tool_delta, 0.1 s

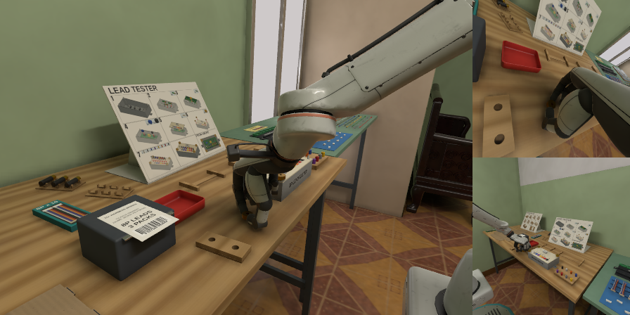R 34 320 542, -3 100 3, -36 -3 93, 7, tips 25 45 154, 26 85 156, 9 61 100, -14 57 89, -30 56 80. Base. Camera 317, 1 31 95, 100 -2 0

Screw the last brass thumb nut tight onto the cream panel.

R500500500500500500493t500506498i500494498m500500496r500501496l501501497 B500500500
